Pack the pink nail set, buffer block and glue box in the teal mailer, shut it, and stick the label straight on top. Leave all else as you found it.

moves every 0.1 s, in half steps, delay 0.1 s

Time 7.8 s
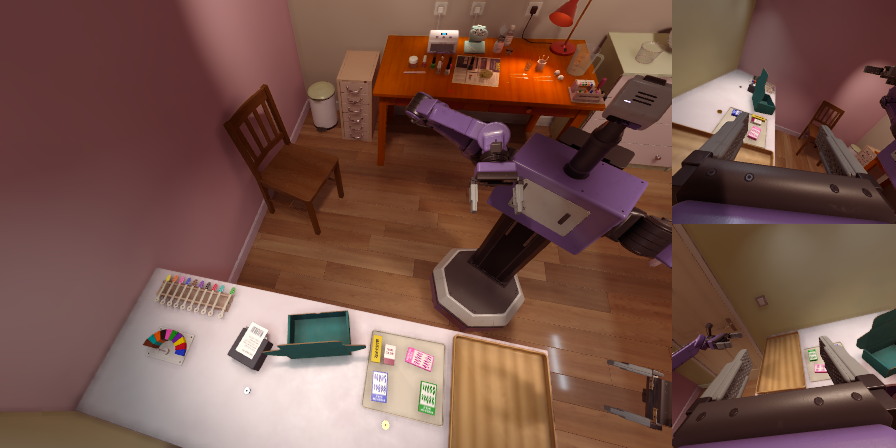C558 R586673357486529405402510517094e559685480 L641721261406507534531473591094e752715302

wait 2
L498496499
L491494498500496502500
L481490497499492504500
L468486496500488508500
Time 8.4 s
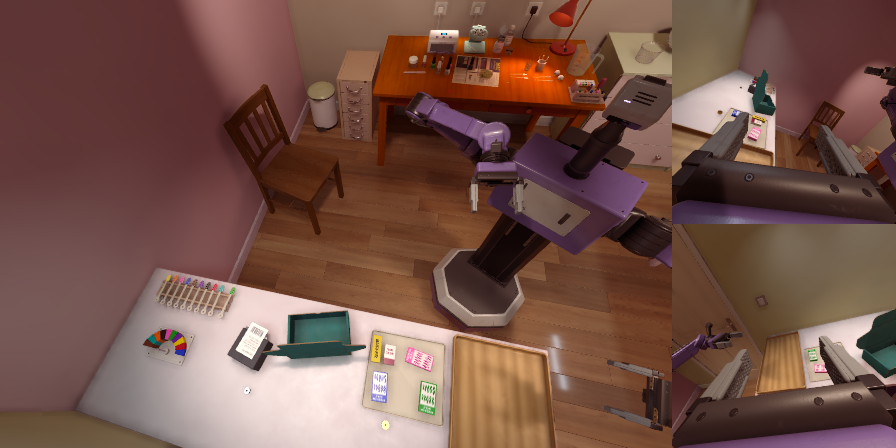C558 R586673357486529405402510517094e559685480 L641720260406506533530473592094e752715302

L457482492498484509500
L448480488499480511500
L441480486499474511500
L435484485500470508500
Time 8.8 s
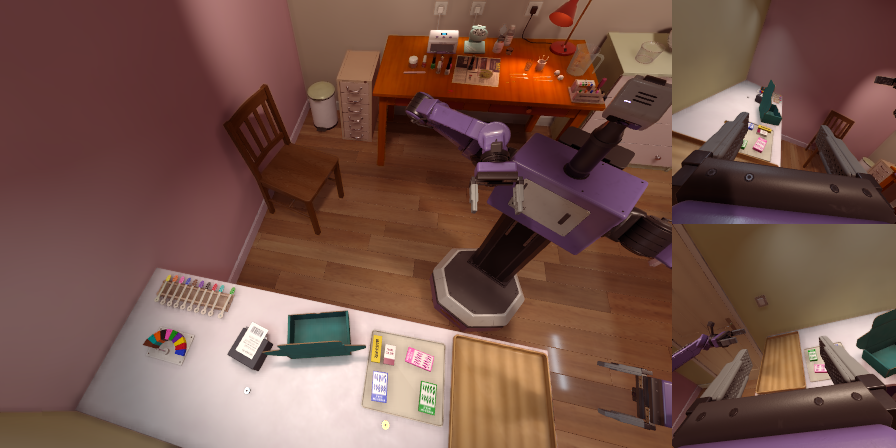C558 R586673357486529405402510517094e559685480 L635717259403502526524475594094e751714300

L431492486500466506500
L429504487500462502500
L429518489499460496500
L432534492499458488500
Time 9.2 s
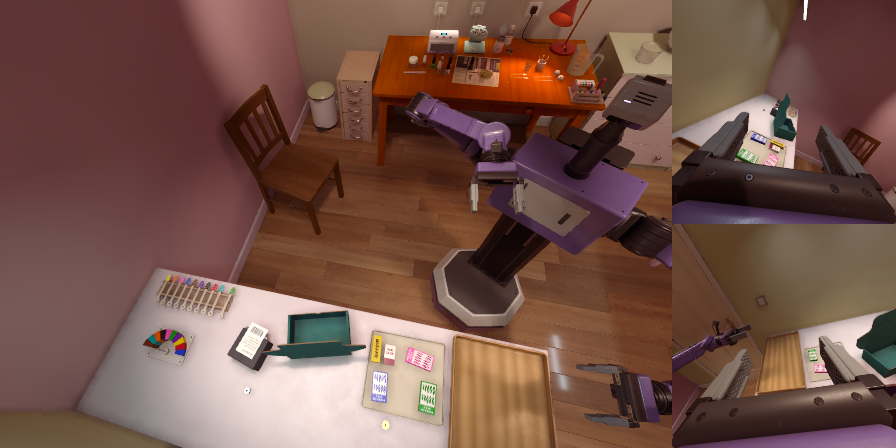C558 R586673357486529405402510517094e559685480 L622716257400498505505476597094e748712298

L438550499501458481500e476486479
Re498504500 L446568507502458475500e474498480
L457584519504462466500e472504480
Re498500500 L468600531504464458500e470510481
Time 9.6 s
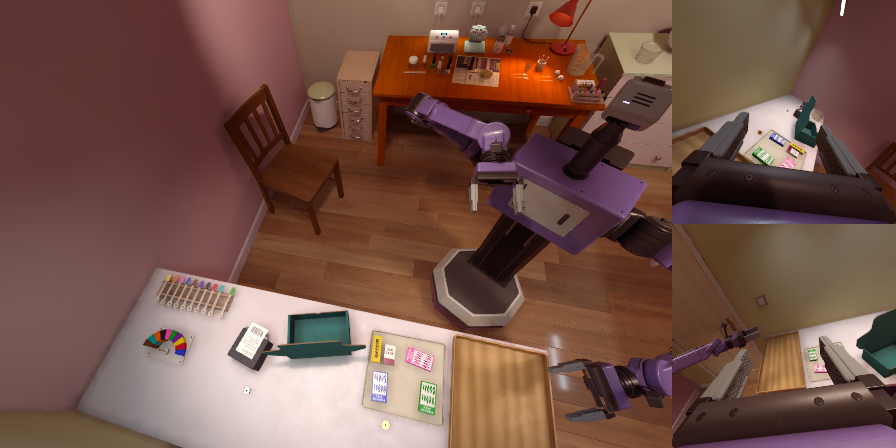C558 R586673357486529405402510517094e559685480 L612724256402508482481477595094e744709295

L480614544506466451500e470512481
L497614554507474447500e471514484
Re498502500 L510614564507480447500e473516484
L522610573509488444500e476518487
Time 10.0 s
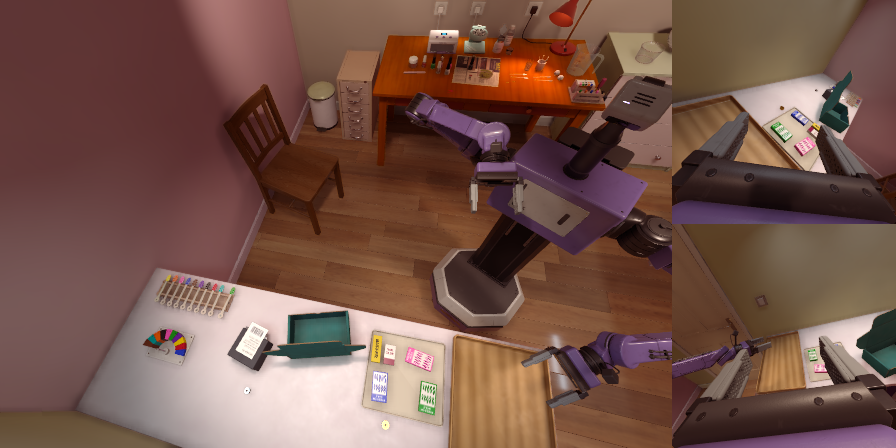C558 R586673357486529405402510517094e559685480 L608742264413535465458483589094e740711292

L531602577509492446500e476516487
L538592577510496448500e477518489
L542580576511500452500e482520492
L542566570510502456500e486518493
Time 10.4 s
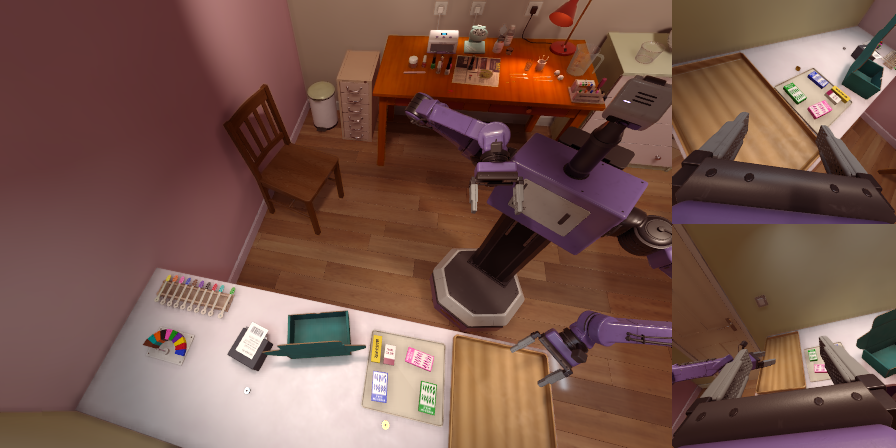C558 R586673357486529405402510517094e558685480 L614759276430561464450493586094e736714289

L540552560509504463500e486514495
L533540550507504471500e491510496
L526528537507502480500e493508498
L516516523505502486500
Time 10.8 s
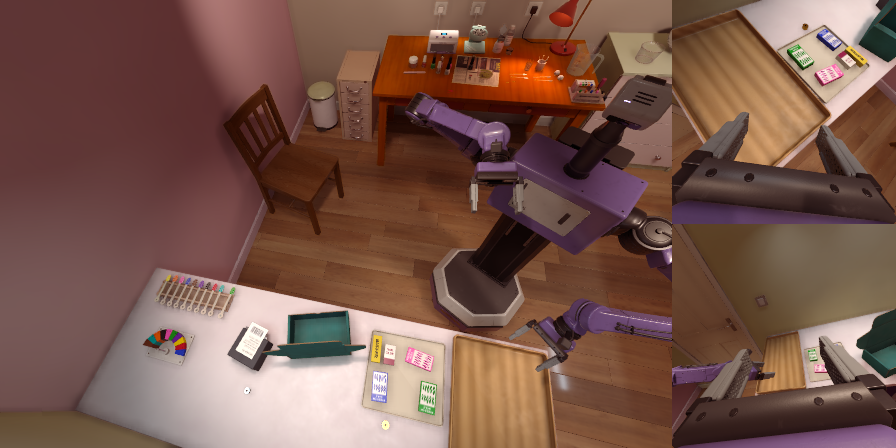C558 R586673357486529405402510517094e558685480 L620768286443576469451499587094e734716289

L507508511502500493500
hold
L500500500
hold
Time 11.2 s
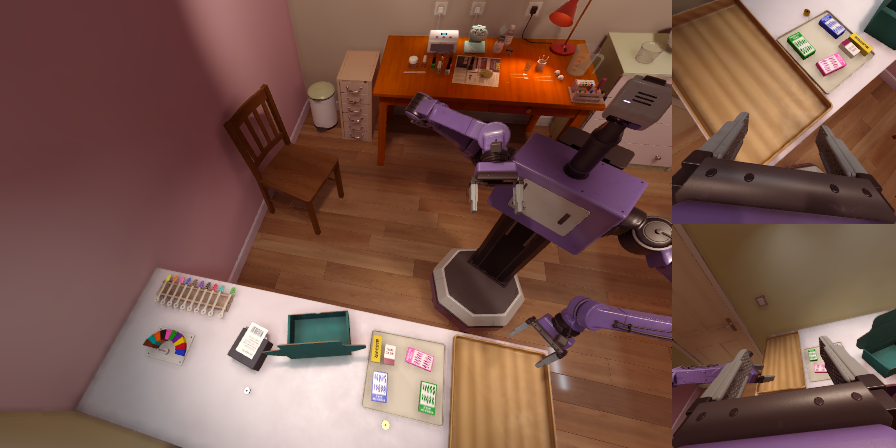C558 R586673357486529405402510517094e558685480 L621769288446579470451500587094e733717288

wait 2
R504504499500498494500
R510510498502496483500
R516520498503494464500
R524528496507492445500
R534534496510490423500
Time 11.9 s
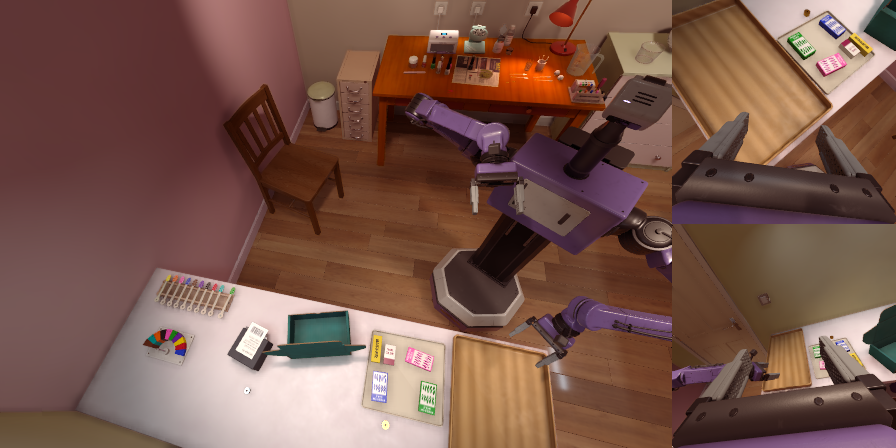C558 R587674357489530405402515516094e558686480 L621769288446579470451500587094e733717288

R540534496513488402500
R545526499514490383500e490532502
R543512500516492364500e488540503
R535494501520496347500e491542504
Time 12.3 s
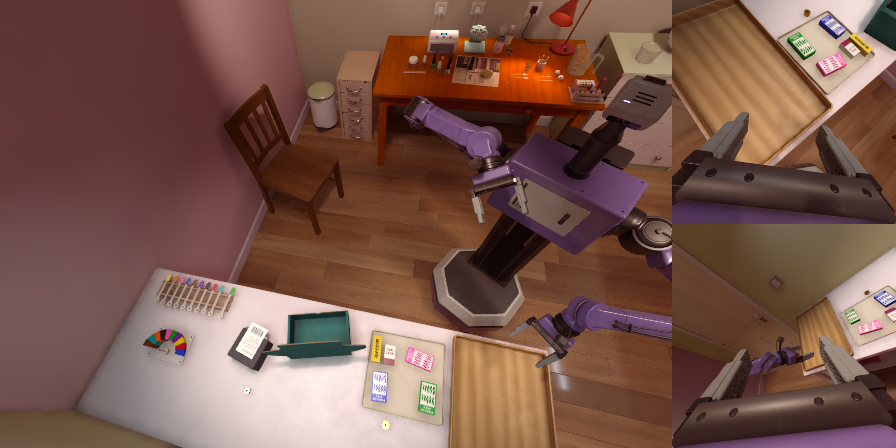C558 R593679356510535407419557513094e557689481 L621769288446579470451500587094e733717288

R516478498522498330500e494546508
R488462495524504317500e497548513
R452454489528510306500
R409458483532516298500
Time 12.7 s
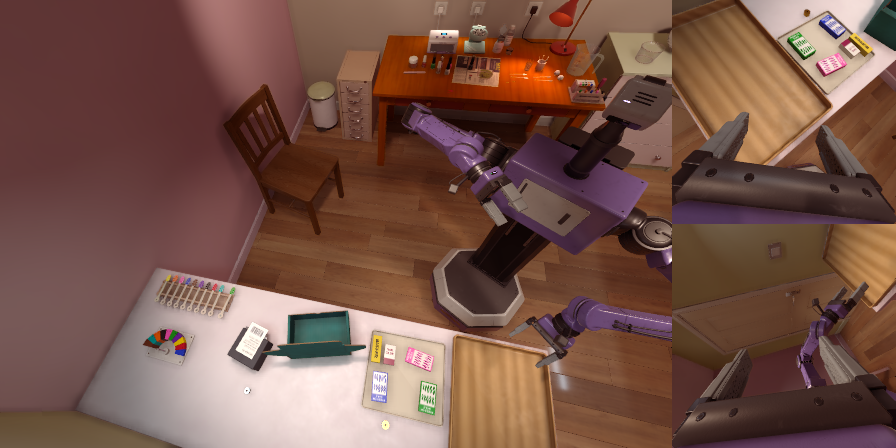C558 R598677356542517411508597522094e556697482 L621769288446579470451500587094e733717288

R367474479532520290500
R330506478533526286500
R300548482535532283500
R288598491535538285500
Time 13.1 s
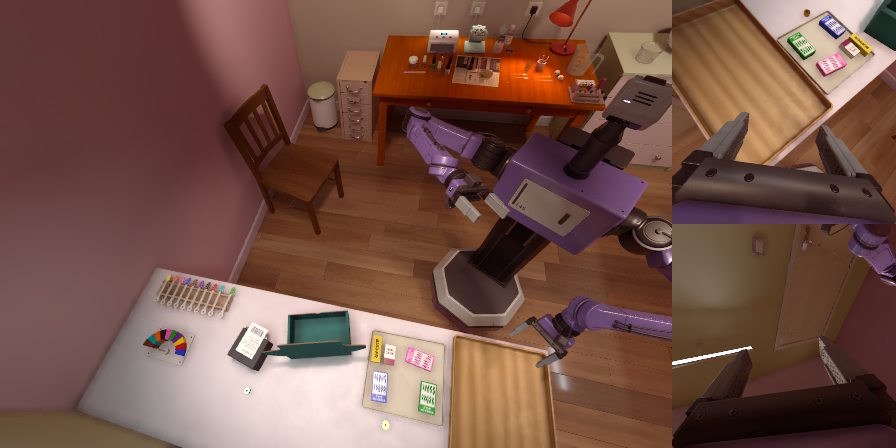C558 R579672353532484407594521528094e557704485 L621769288446579470451500587094e733717288

R291646507536544289500
R312688524533548294500
R346720544533552302500e526510531 Le500500498
R384734564534556312500e528502528 Le500500498
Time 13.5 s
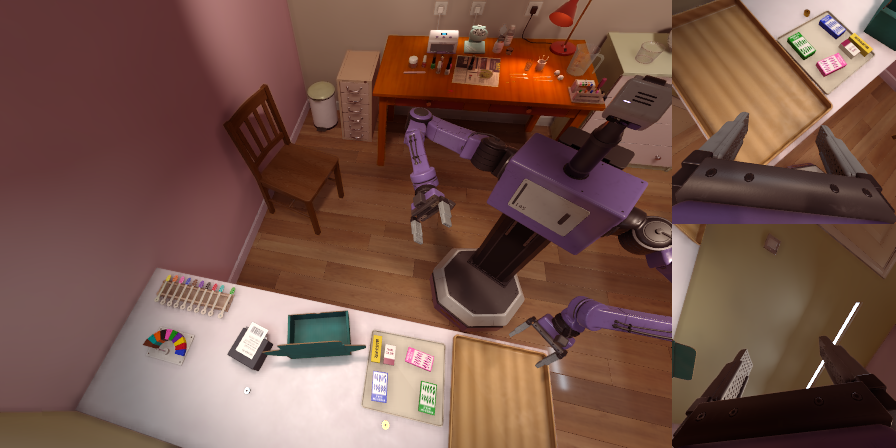C558 R544693353488491401550413501094e561709490 L621769288446579470451500587094e733717288

R425736578533558327500e527496526
R464724587533558341500e524494523 Le500498498
R500702591532554356500e523492519
R522674589530550371500e521490517
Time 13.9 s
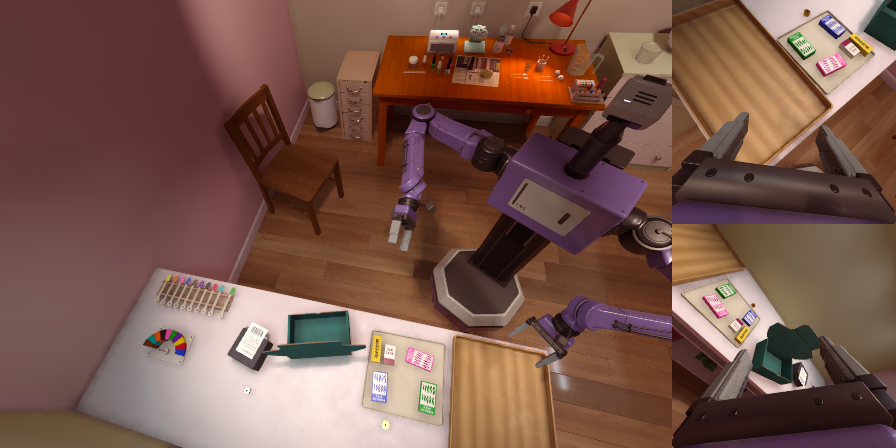C558 R528732365469535411446417486094e566709495 L621769288446579470451500587094e733717288

R537642583528546388500e517490512
R543612572524540407500e515490511
R542584560521534427500e510492506
R536560545515524445500e507494502
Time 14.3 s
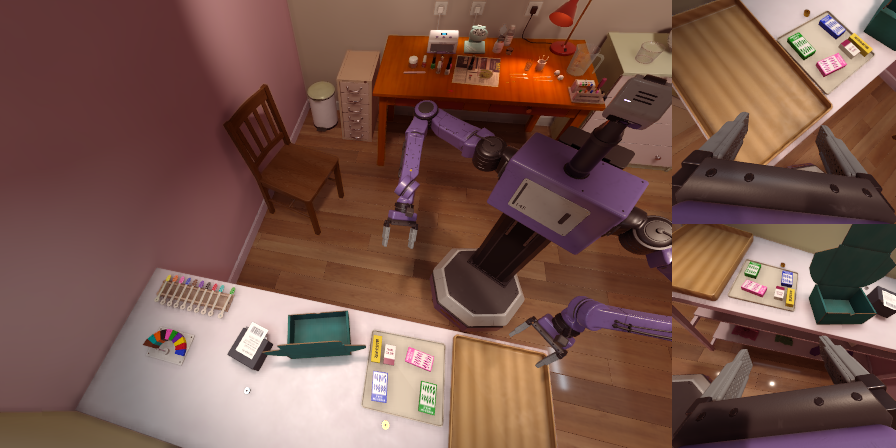C558 R532758379483566427404473499094e569707498 L621769288446579470451500587094e733716288

R526536529510516465500e504496501
R514520515505508480500e502496501
hold
R502502501
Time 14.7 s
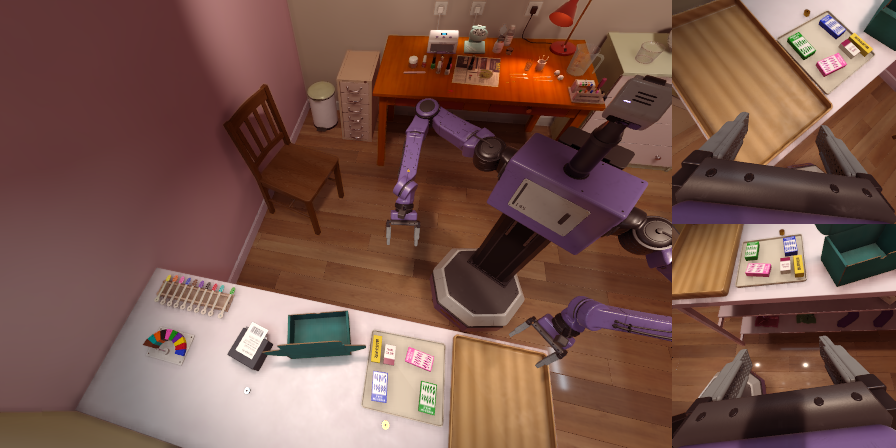C558 R537766385493574433400499510094e570706498 L621769288446579470451500587094e733717288

hold
hold
B500500499
B500500494
B500500484
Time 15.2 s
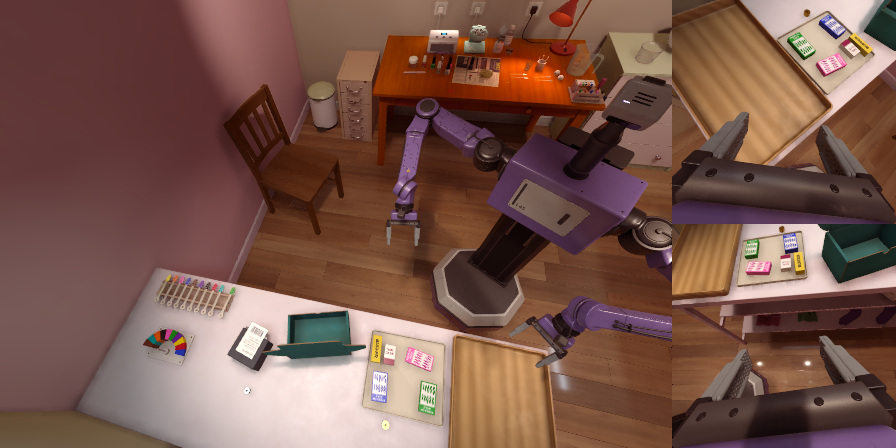C558 R537767385493574433400500510094e570706498 L621769288446579470451500587094e733717288

B500500473
R499500502 L499500502 B500500463
B500500455
L499500502 B500500446
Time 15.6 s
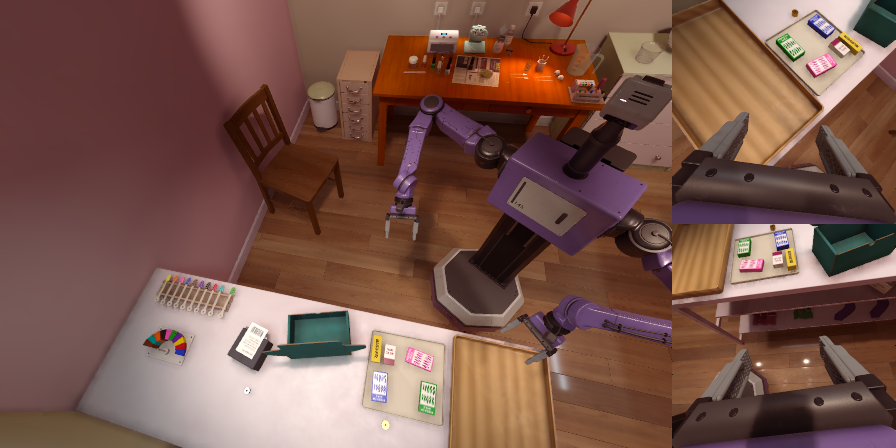C558 R536767394489574434401500517094e576706505 L613769292444579474457500590094e724717284

R500500502 B500500439
R500500502 L498500500 B500500432
B500500427
R500500502 B500500422
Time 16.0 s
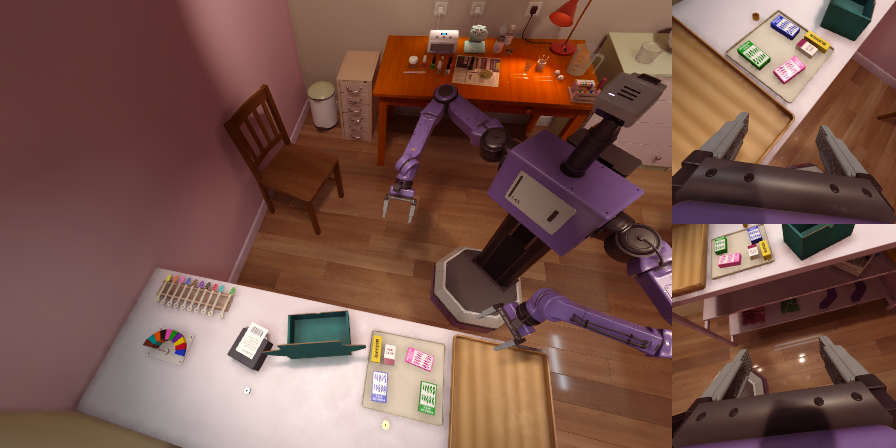C558 R535767414479574436405500531094e594706520 L597769302441579482471500596094e702717277

R500500502500502500500 B500500418
L500498502 B500500416
B500500415
B500500416
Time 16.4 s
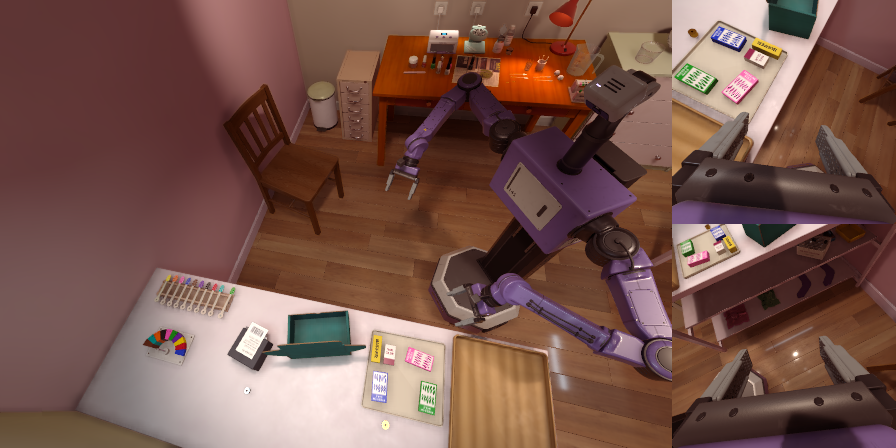C558 R541767450463574444416500555094e622706535 L571769325438579498496500600094e670717273

L500500500 B500500417
B500500420
B500500425
B500500430
